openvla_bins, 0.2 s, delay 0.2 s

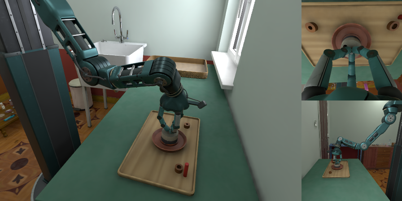R 74 102 631, -5 88 47, -73 29 -62, 5, tips 0 -10 152, 8 5 152, -10 6 152. Base. Camera 1223, 2 -88 -48

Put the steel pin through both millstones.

128 128 128 128 128 128 20 128 126 127 130 129 128 126 129 127 128 128 128
